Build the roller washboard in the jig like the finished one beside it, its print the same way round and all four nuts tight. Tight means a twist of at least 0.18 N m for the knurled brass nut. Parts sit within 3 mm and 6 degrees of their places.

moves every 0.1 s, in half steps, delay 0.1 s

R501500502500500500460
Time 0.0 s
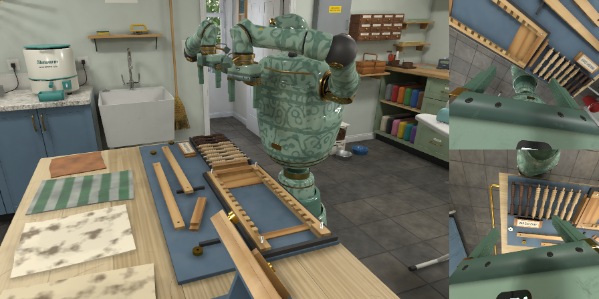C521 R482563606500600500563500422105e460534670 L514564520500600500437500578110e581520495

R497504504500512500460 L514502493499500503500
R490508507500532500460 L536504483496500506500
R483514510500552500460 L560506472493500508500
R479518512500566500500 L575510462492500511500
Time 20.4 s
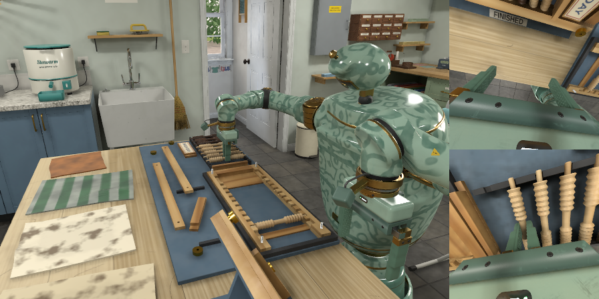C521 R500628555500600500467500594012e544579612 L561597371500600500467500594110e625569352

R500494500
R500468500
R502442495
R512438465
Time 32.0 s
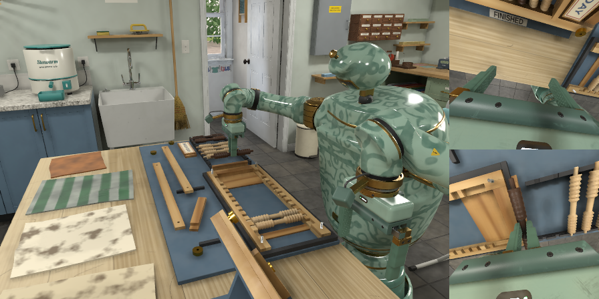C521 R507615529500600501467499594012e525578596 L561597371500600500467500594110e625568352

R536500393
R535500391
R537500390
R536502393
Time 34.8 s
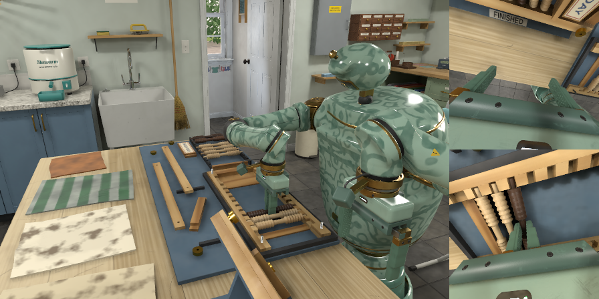C521 R531628456500600501467500594012e508588523 L561597371500600500467500594110e625569352

hold
hold
R500500500
hold
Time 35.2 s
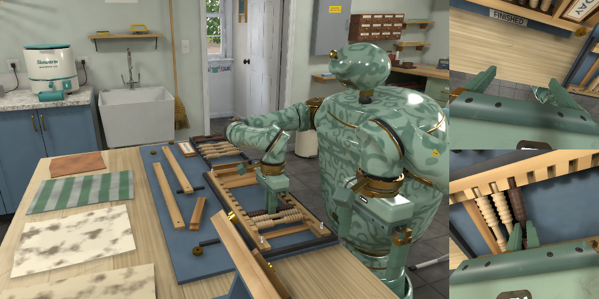C521 R531628456500600500467500594012e508588523 L561597371500600500467500594110e625569352

hold
hold
R501500502500500500510
R501500502500500500509
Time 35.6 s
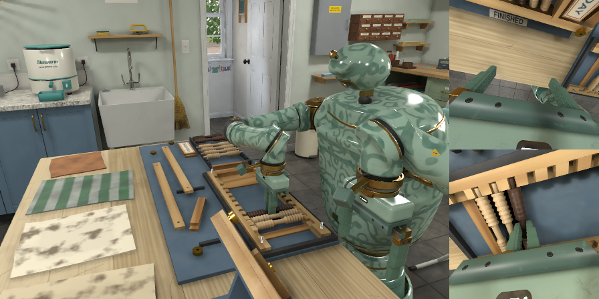C521 R530628456500600501467499594021e508588523 L561597371500600500467500594110e625569352

hold
hold
R500488500
R500464500
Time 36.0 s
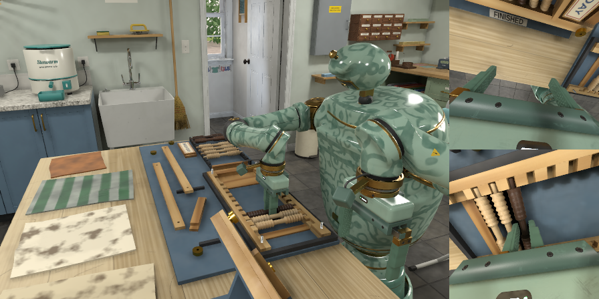C521 R530627456500600501467499594021e508587523 L561597371500600500467500594110e625569352

R497446512
R489444543
R480456571500500500510
R474478590
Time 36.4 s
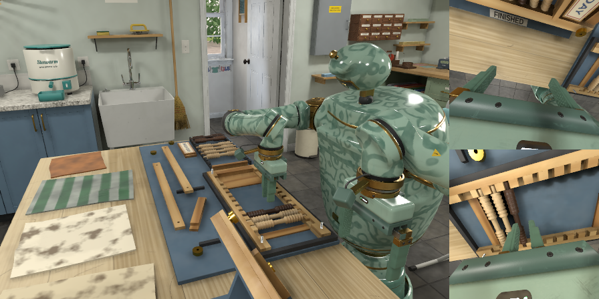C521 R527616467500600500467500594031e506580531 L561597371500600500467500594110e625569352

R471494598
R470500600
R470500600e508506607
R473500601e517506607
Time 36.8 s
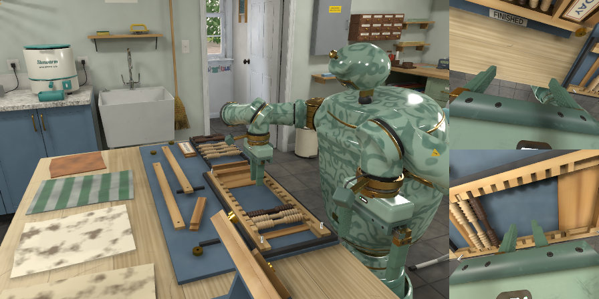C521 R520616488500600500467500594031e505580554 L561597371500600500467500594110e625569352

R471500602
R470500600
R470500600
R470500600
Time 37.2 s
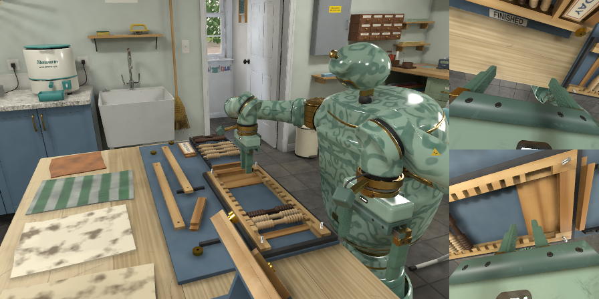C521 R514616507500600500467500594031e513580578 L561597371500600500467500594110e625569352

R472500600
R472500600
R470498600
R470498600
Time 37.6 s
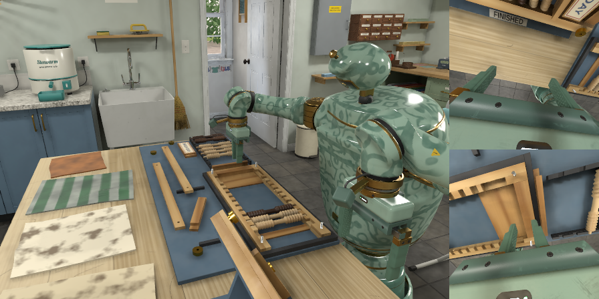C521 R506616532500600499467501594031e526578597 L561597371500600500467500594110e625568352

R470500600
R470500600
R471500598
R474500594
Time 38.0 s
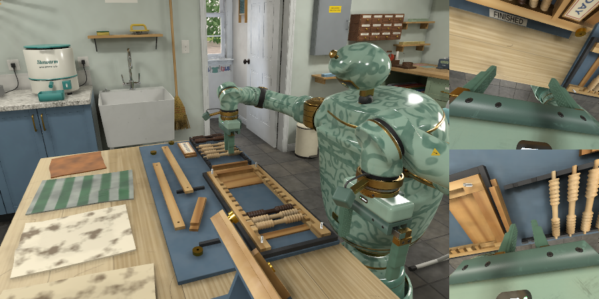C521 R500616553500600499467501594031e541577609 L561597371500600500467500594110e625568352

R478504579
R484516554
R491522528
R496512511
